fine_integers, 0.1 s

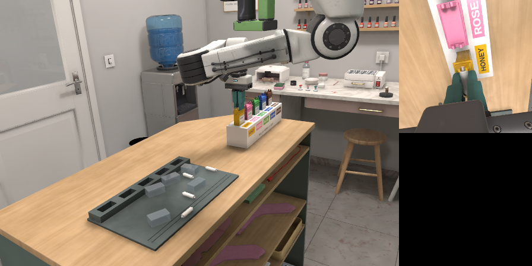R 746 -78 161, 0 0 -100, -95 -30 0, 10. Base. Camera -157 830 531, 74 -58 -35, -63 -77 -6
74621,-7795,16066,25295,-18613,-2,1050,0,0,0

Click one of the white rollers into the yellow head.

74641,-7820,16462,25300,-18627,-14,0,-5,3,-1
